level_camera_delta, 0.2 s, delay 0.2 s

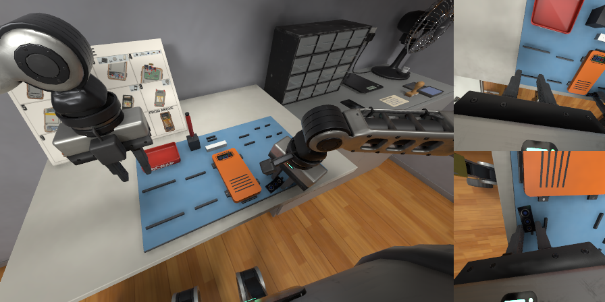R 145 380 242, -7 98 16, -59 -17 79, 24. L -182 266 191, 0 100 0, 91 0 40, 32. Base. Head -15 47. Camera 406, 0 74 68, 100 0 0

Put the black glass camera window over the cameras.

R499489499500500500494 L500500500500500500500 B500500500 E499500
